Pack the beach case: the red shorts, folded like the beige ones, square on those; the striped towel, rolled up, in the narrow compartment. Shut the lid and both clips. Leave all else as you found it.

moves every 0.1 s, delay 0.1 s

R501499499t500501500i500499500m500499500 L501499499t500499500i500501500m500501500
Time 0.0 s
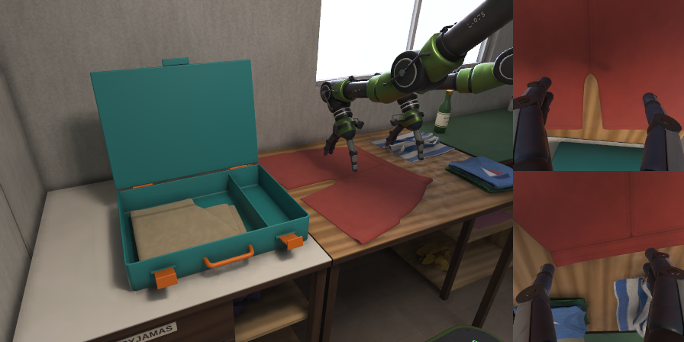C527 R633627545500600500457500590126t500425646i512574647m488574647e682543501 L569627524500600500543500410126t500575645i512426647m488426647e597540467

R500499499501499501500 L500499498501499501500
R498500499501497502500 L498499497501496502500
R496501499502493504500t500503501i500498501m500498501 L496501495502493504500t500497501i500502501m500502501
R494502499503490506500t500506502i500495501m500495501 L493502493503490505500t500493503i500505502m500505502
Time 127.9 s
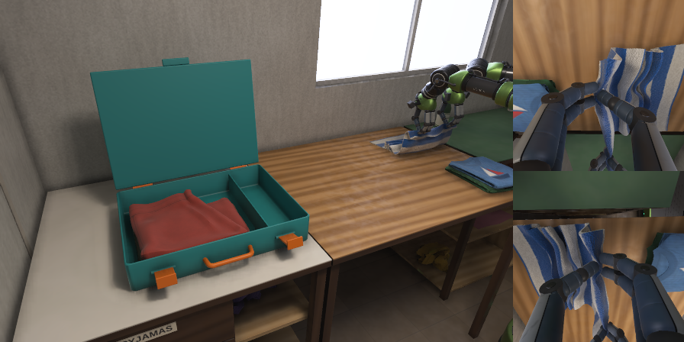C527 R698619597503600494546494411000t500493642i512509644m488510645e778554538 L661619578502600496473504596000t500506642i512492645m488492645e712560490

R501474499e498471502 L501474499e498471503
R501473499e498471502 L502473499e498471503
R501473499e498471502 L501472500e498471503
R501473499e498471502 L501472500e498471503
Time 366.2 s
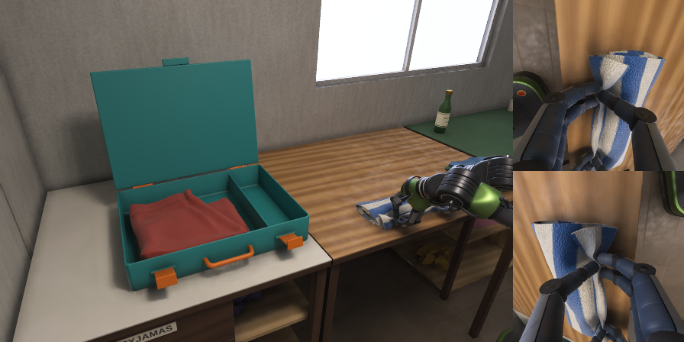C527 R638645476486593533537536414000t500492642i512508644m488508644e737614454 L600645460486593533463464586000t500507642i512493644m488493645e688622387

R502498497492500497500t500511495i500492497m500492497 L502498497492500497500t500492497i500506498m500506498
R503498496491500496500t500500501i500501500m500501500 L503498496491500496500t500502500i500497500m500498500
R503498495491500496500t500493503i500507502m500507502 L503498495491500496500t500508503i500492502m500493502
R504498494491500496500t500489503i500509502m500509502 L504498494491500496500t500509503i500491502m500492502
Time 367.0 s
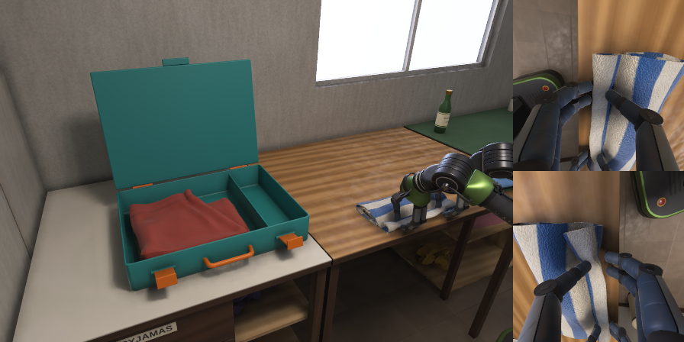C527 R640645472493599515539516409020t500481646i512518647m488518647e734613455 L601645456494599515461484591019t500519645i512483646m488482646e683622391

R508500484497500498500t500496500i500504500m500504500 L508500484496500499500t500504500i500496500m500496500
R509500483498500499500t500497500i500504500 L509499483497500499500t500504500i500496500m500496500
R509498483498500499500t500496500i500504500m500504500 L508498483498500499500t500504500i500496500m500496500
R508497485497500499500i500503500 L508497485498500499500t500504500i500496500m500496500
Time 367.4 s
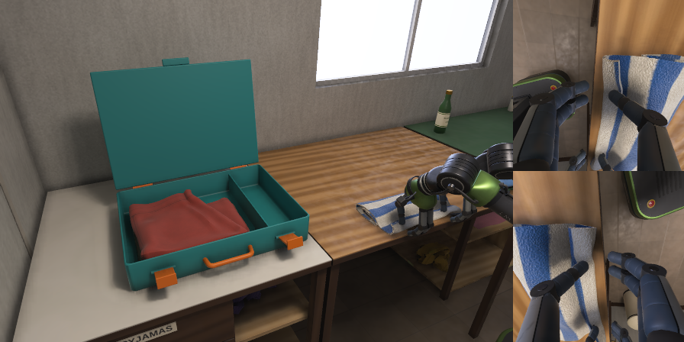C527 R642645466495599511539512409028t500477646i512522647m488522647e735613454 L604645450495599510461488591029t500524645i512478646m488478647e684622390

R506492488497500499500t500496500i500504500m500504500 L506492488497500499500t500504500i500496500m500496500
R504488491496500499500 L505488491496500499500t500504500i500496500m500496500
R503483494496500498500t500496500i500504500m500504500 L503483494496500498500i500496500m500497500
R503481496i500503500 L503481496496500498500t500503500m500497500
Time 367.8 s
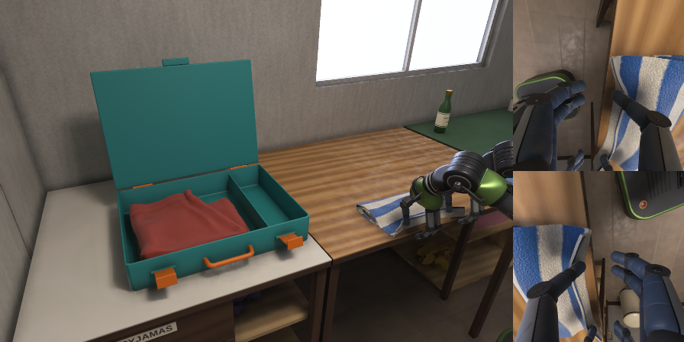C527 R644642462497600507540508408036t500472646i512526647m488526647e735614453 L606642446497600507461492592038t500529646i512473646m488473647e685622389

R502482498497500499500t500497500i500503500m500503500 L502481497
R502484498498500499500 L502483498498500499500i500498500
R502487499 L502486499i500499500m500499500
R502490499499500499500i500501500 L502490500499500500500
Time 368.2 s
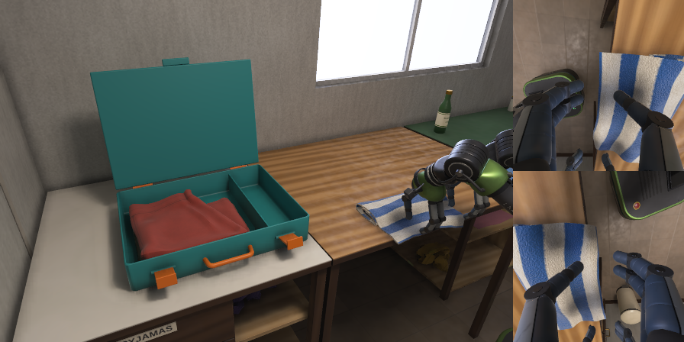C527 R644637461498600504540504408043t500469646i512529647m488529647e733613453 L606636445498600504461496592043t500531646i512470646m488471647e682622391

R501494500 L502494500499500500500
L501497500
hold
hold
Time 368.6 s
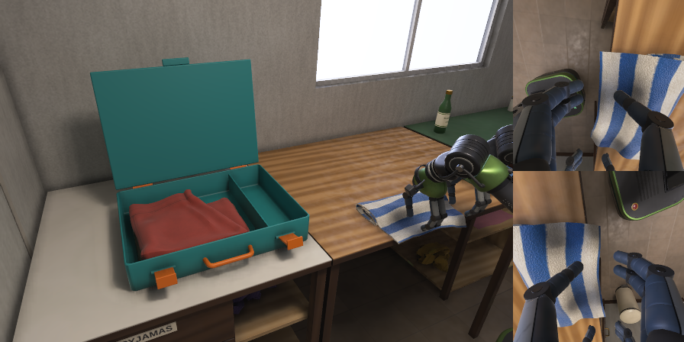C527 R644635461499600503540503408043t500469646i512530647m488529647e731612453 L606635445499600503461497592043t500531646i512470646m488470647e681622391

hold
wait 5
R502498500 L501498501t500501500i500499500m500499500
R503496500 L501497501t500503500i500497500m500497500
R504494501500500501500 L500496502
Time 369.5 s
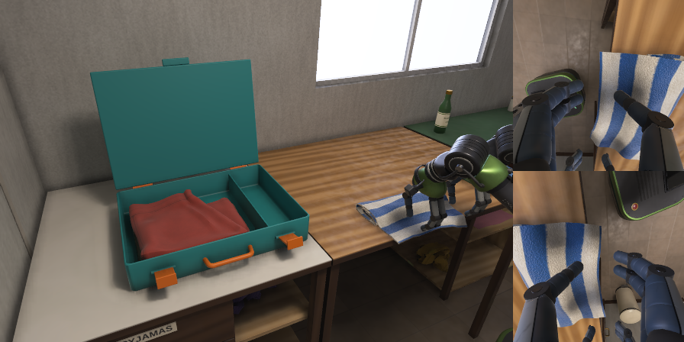C527 R644634461499600503540503408043t500469646i512530647m488529647e731612453 L606634445499600503461497592044t500531646i512470646m488470647e681621392

R504493501501500501500 L500495503501500500500t500504500i500496500m500496500
R506492502 L501493504i500496500
R507490503 L501492506501500501500t500504500i500496500m500496500
R509489504501500501500 L501492507501500501500t500504500i500496500m500496500
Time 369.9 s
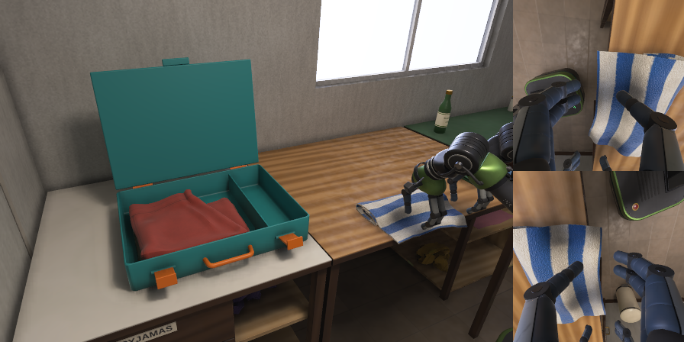C527 R646632462498600504540504408043t500469646i512530647m488529647e732612453 L606633446499600504461496592052t500535646i512466646m488466647e679621392

R510489505 L501493508t500504500i500496500m500496500
R511489505502500501500 L502493509502500501500t500504500i500496500m500495500
R512490506 L502493509t500504500i500496500
R512490506 L502493510t500505500i500495500m500495500
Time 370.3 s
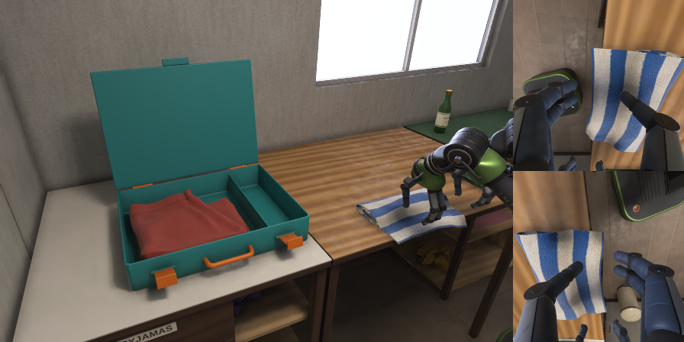C527 R649628464497600506540506408043t500469646i512530647m488529647e734613454 L606630449497600506461494592063t500541646i512461646m488461647e678621393

R513491506501500500500 L502493510501500500500
R513491507 L502494511501500500500t500505500i500495500m500495500
R514491507502500501500 L503495511502500501500m500496500
R515491507 L503495511t500505500i500495500m500495500
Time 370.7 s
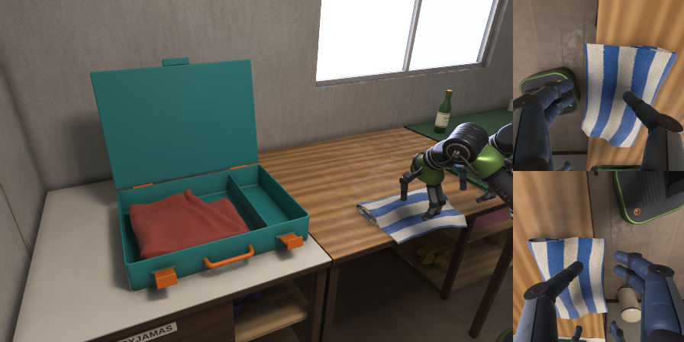C527 R653625466497600506540507408043t500469646i512530647m488529647e736614454 L606629452497600506461493592072t500545646i512456646m488456647e677621395

R515492508 L503496511i500496500m500496500
R515492508 L502496512t500505500i500495500m500495500
R514493509 L502497513i500496500m500496500
R515493510 L503497513t500505500i500495500m500495500
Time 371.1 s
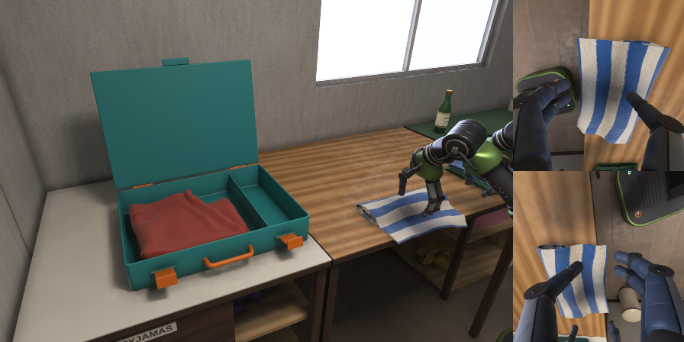C527 R658623469496600508540508409043t500469646i512530647m488529647e739615455 L607627457497600508461492592082t500550646i512451646m488451647e676621396

R515493512 L504497513i500496500m500496500
R516493513 L505497514t500505500i500495500m500495500
R516493514 L505497515t500504500i500496500m500496500
R517494516 L506497516t500505500i500495500m500495500
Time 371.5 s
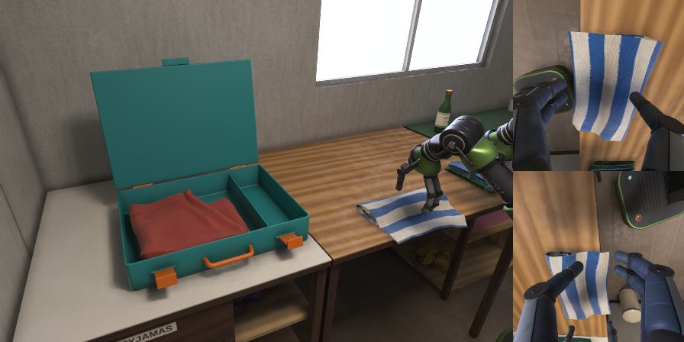C527 R663620473496600508540508409043t500469646i512530647m488529647e741616456 L607627461497600508461492592093t500556646i512446647m488446647e675620398

R518494517 L506497516t500504500i500496500m500496500
R519494518 L507497517t500505500i500495500m500495500
R519494519 L507498518t500504500i500495500m500495500
R520495520 L507498519t500505500i500495500m500495500
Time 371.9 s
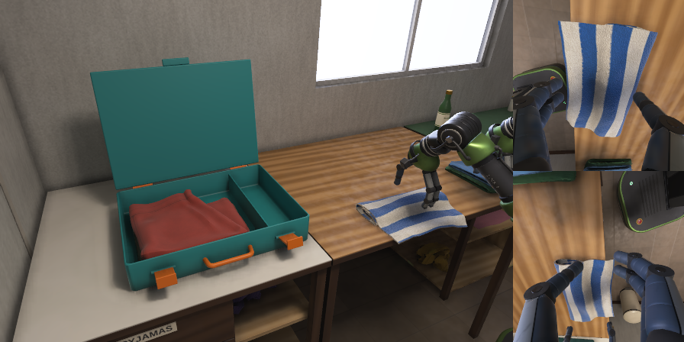C527 R668618479496600507540508409043t500469646i512530647m488529647e745618458 L609626467496600507461492592104t500561646i512440647m488440647e673620400

R520495521501500500500 L507498520501500500500t500504500i500495500m500495500
R521495522 L507498520t500504500i500496500m500496500
R521495522 L508498520t500504500i500496500m500496500
R519495520 L508498518i500497500
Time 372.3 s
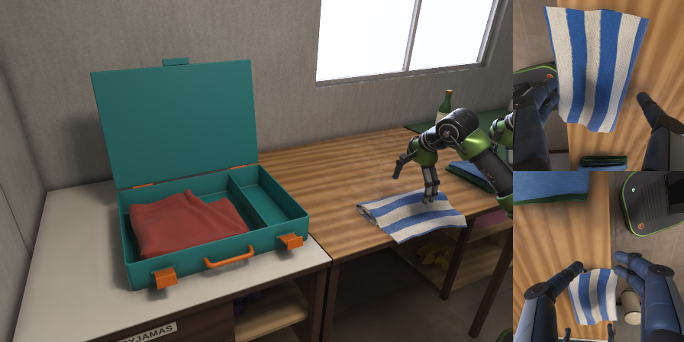C527 R675617487496600508540509409043t500469646i512530647m488529647e749619460 L611626474497600508461491591115t500567646i512434647m488434647e672619403

R517496517 L507498516t500503500i500497500m500497500
R513497513 L505499512
R510498510 L504499509
R506499506
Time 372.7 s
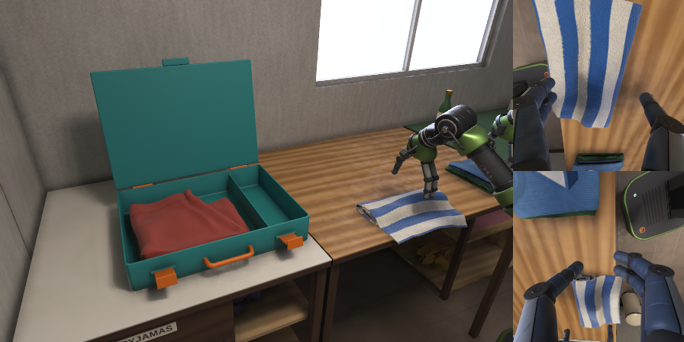C527 R681616493496600508540509409043t500469646i512530647m488529647e752620462 L613625480497600508461491592122t500570646i512431647m488431647e672618406

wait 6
R501499499
hold
hold
L501502500
L501505501499500500500
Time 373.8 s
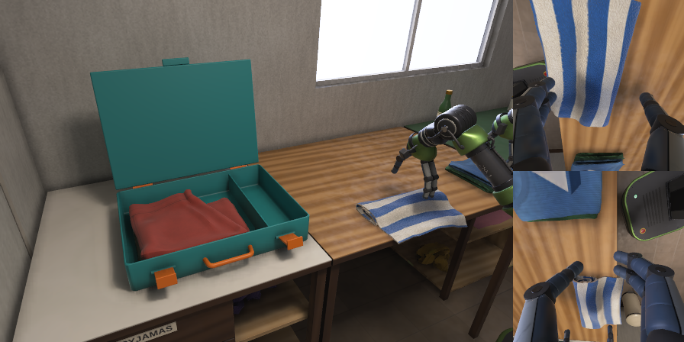C527 R681616494496600508540509409043t500469646i512530647m488529647e753620462 L613625481497600508461491592122t500570646i512431647m488431647e672618407

L501510502t500496501i500503501m500502501
L501513502498500499500t500499500i500502500m500502500
L501517502498500499500t500497501i500502501
L501520503497500499500t500500499i500501499
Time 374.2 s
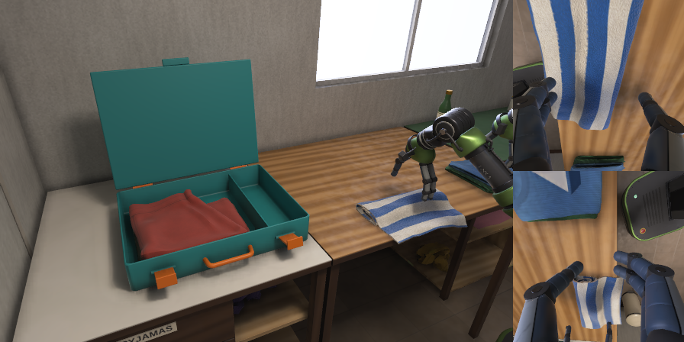C527 R681615494496600508540509409043t500469646i512530647m488529647e753620462 L613628481497600507461492592119t500568646i512432647m488432647e672618406

L500522503497500499500t500498500i500501500
L500523503497500499500t500499499i500501499m500502499
L500523502497500499500t500498500i500502500m500502500
L501522502496500499500m500502500
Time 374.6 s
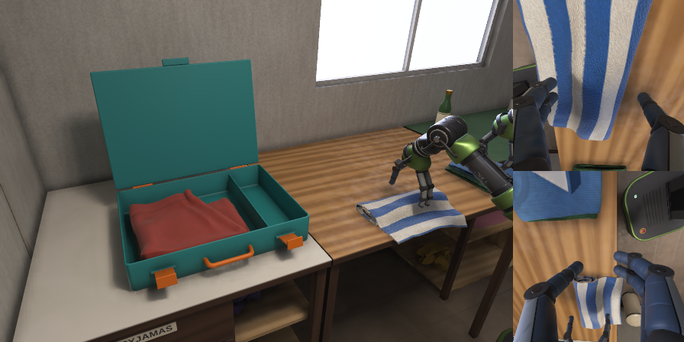C527 R681615494496600508540509409043t500469646i512530647m488529647e753620462 L613637483499600503460497592115t500566646i512434647m488434647e673618406

R501500499 L501520501496500499500t500497501i500502501m500502501
L500516501497500499500t500496501i500503501m500503501
L500512500498500499500t500499500i500501500m500501500
L500508500498500499500t500499500i500501500m500501500
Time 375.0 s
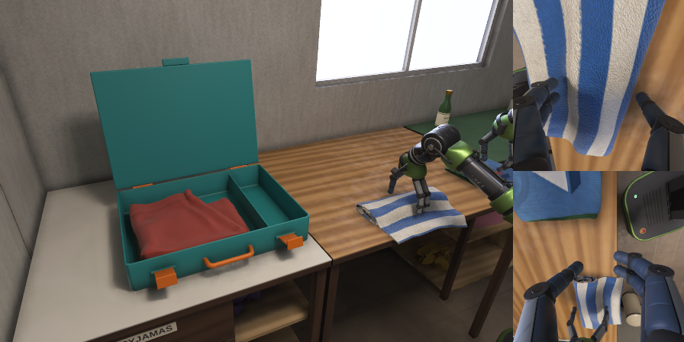C527 R681616494496600508540509409043t500469646i512530647m488529647e753620462 L613644483500600499460501592110t500564646i512436647m488436647e673618406

L501505500t500499500i500501500m500501500
Lt500502499i500498499m500498499
Lt500502499i500499499m500499499
hold
